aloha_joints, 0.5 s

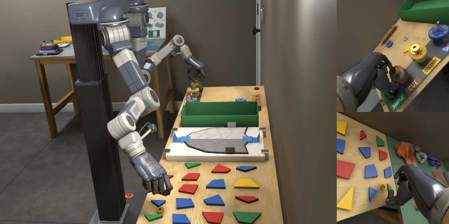R joints 55 45 43 58 2 -73 -58, 299 -718 73, 0 0 -100, 81 -58 0, 24, tips 16 20 106, 17 74 108, 6 44 74, -10 40 66, -22 39 60. L joints 82 -3 -34 114 -148 95 119, 346 330 91, 0 0 -100, -94 35 0, 9, tips 17 -29 107, 18 -63 109, 6 -43 67, -10 -40 59, -21 -39 54. Torso joints 649. Base. Camera 537 -1764 775, -16 91 -38, 99 14 -8
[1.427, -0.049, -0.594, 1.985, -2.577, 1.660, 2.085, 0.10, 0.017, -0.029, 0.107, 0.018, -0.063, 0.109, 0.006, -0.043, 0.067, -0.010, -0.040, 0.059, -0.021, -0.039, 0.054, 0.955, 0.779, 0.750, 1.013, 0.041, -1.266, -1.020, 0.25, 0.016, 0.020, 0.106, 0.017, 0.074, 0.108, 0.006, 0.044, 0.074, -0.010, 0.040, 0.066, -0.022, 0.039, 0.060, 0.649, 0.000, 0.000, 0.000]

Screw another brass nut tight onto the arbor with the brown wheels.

[1.408, -0.043, -0.611, 1.971, -2.583, 1.629, 2.108, 0.00, 0.019, -0.049, 0.096, 0.022, -0.042, 0.096, 0.006, -0.044, 0.063, -0.010, -0.042, 0.057, -0.021, -0.041, 0.052, 0.954, 0.780, 0.749, 1.009, 0.039, -1.263, -1.018, 0.25, 0.016, 0.019, 0.107, 0.017, 0.074, 0.108, 0.006, 0.044, 0.074, -0.010, 0.040, 0.066, -0.021, 0.039, 0.060, 0.649, 0.000, 0.000, 0.000]
